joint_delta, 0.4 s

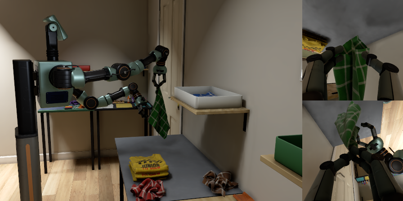R joints 89 -9 28 18 -108 -136, 703 -67 1192, 8 32 -95, -88 46 8, 0, tips 0 -4 144, 12 4 146, -12 4 147. L joints 41 -12 70 28 -90 -147, 665 -3 976, 25 -63 -74, 93 37 0, 40, tips 0 29 145, 12 -28 147, -12 -28 147. Torso joints 731. Base. Camera -137 -1629 1413, 44 88 -18, 89 -45 1

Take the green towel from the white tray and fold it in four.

R499500502500499500500t500523486i500482490m500481489 L511490455491534489501t500500500i500500500m500501500 B500500500
